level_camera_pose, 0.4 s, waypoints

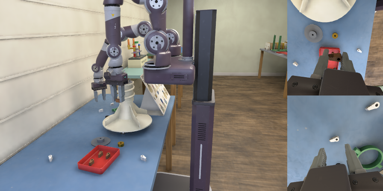R -320 454 1438, -1 100 1, 84 1 54, 46. L -130 307 967, 2 100 1, 89 -1 -46, 31. Base. Camera 548, -1 29 96, 100 4 0
R420613609499600501584501554046 L467577492502600501589499454031 B500500500

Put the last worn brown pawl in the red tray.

R420620609499600500584501554046 L458596469501600500594499534000
